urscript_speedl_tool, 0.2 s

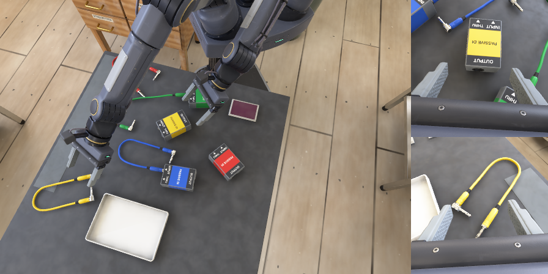R -358 692 149, -49 61 -62, -78 1 63, 80. L -33 681 352, -57 76 -31, -47 0 88, 90. Camera 766, 1 93 35, 100 -1 0

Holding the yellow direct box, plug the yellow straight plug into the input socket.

speedl(in_tool([0.017, 0.050, 0.027, -0.40, 0.00, 0.30]), a=5) # right
rq_move(70) # right
speedl(in_tool([0.000, 0.000, 0.000, 0.00, 0.00, 0.00]), a=5) # left
rq_move(47) # left
